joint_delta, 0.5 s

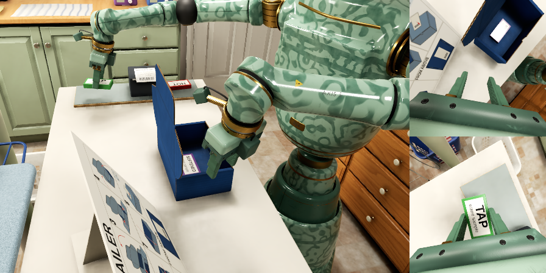R joints 81 56 -71 61 99 -94 67, 590 -523 85, 19 -14 -97, -56 -83 0, 49. L joints 104 33 -95 77 137 -96 -10, 567 147 179, -1 -28 -96, -99 -14 5, 46. Torso joints 326. Base. Camera 911 540 606, -49 -66 -57, -82 57 6

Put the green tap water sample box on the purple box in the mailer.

R544578446814557416735498 L502501500502501499502500 T498 B500500500
